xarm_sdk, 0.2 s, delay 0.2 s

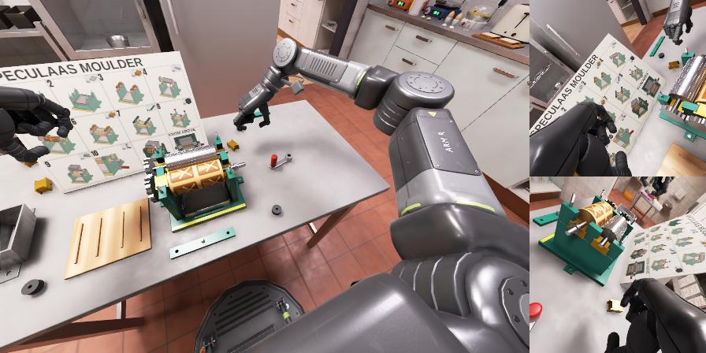R 584 -211 887, -1 0 -100, 6 100 0, 26, tips 16 19 106, 16 75 107, 6 44 74, -10 40 65, -21 39 59. L 508 206 1015, 0 0 -100, -89 46 0, 17, tips 17 -24 107, 17 -70 108, 6 -43 74, -10 -40 66, -21 -39 60. Base. Camera 141 -33 1265, 53 -29 -80, -40 -91 6
right.set_servo_cartesian([584.2, -210.9, 887.4, -179.8, -0.3, 176.6])
right.set_gripper_position(231)
right.move_thumb(16.3, 18.5, 106.5)
right.move_index(16.2, 75.5, 107.2)
right.move_middle(6.4, 43.9, 73.7)
right.move_ring(-9.8, 40.2, 65.5)
right.move_little(-21.4, 39.0, 59.3)
left.set_servo_cartesian([507.9, 205.9, 1015.4, 179.8, -0.1, -117.4])
left.set_gripper_position(150)
left.move_thumb(17.0, -24.4, 106.8)
left.move_index(17.1, -69.5, 107.8)
left.move_middle(6.3, -43.2, 73.8)
left.move_ring(-9.7, -40.1, 65.7)
left.move_little(-21.5, -39.1, 59.8)
base.move(0.0, 0.0, 0.0)

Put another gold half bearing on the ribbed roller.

right.set_servo_cartesian([613.5, -146.8, 848.2, -179.7, 0.0, 199.0])
right.set_gripper_position(243)
right.move_thumb(16.1, 17.5, 106.2)
right.move_index(16.0, 76.2, 107.1)
right.move_middle(6.4, 43.9, 74.8)
right.move_ring(-9.9, 40.3, 66.3)
right.move_little(-21.2, 38.6, 60.1)
left.set_servo_cartesian([510.4, 260.8, 1012.0, 180.0, -0.2, -101.4])
left.set_gripper_position(151)
left.move_index(17.1, -70.1, 107.6)
left.move_middle(6.3, -43.3, 73.9)
left.move_ring(-9.8, -40.0, 65.7)
left.move_little(-21.3, -39.1, 59.1)
base.move(-0.1, 0.1, 0.0)
